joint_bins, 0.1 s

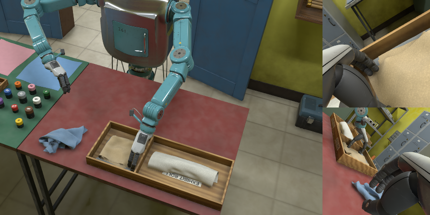R joints 90 55 -90 101 101 -20 -23, 586 -137 883, 25 34 -91, 52 74 42, 25, tips 15 27 124, 21 67 125, 4 67 125. L joints 94 25 -108 38 96 -33 27, 753 276 786, 2 -19 -98, -99 -13 0, 79, tips 15 2 124, 21 -91 125, 4 -93 125. Torso joints 211. Base. Camera 1621 640 2025, -68 -20 -70, -34 94 6

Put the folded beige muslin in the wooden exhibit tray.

128 128 128 128 128 128 128 66 128 128 128 128 128 128 128 128 128 126 127 131 125 131 128 120 228 128 128 128 128 128 128 128 128 128 128 128 128 128
